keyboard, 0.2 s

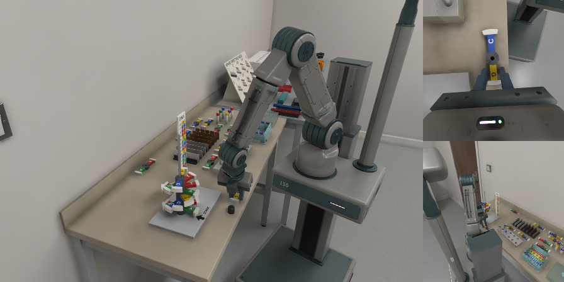R 101 674 890, 13 94 32, 94 0 -35, 28. Base. Camera 1491, 1 46 89, 100 -2 0

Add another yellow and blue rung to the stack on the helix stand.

> f2 x28
